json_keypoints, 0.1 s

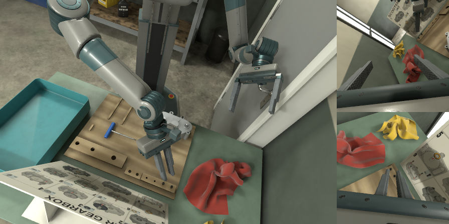R 817 22 99, 45 32 -83, 55 -83 -2, 21. L 643 289 268, 88 -32 -36, -48 -55 -68, 128. Base. Camera 1041 -103 757, -58 17 -79, 4 98 18
{"right": {"points": [762.3, -15.7, 199.2, 805.6, 39.1, 99.6, 827.9, 5.3, 98.9]}, "left": {"points": [537.7, 326.5, 311.2, 607.5, 247.7, 217.4, 678.5, 329.4, 318.3]}, "base": [0.0, 0.0, 0.000]}

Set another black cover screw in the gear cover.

{"right": {"points": [773.6, -23.2, 170.4, 816.4, 35.1, 72.6, 841.1, 3.0, 72.6]}, "left": {"points": [537.9, 326.7, 311.2, 607.5, 247.9, 217.4, 678.7, 329.5, 318.3]}, "base": [0.2, 0.0, 0.000]}
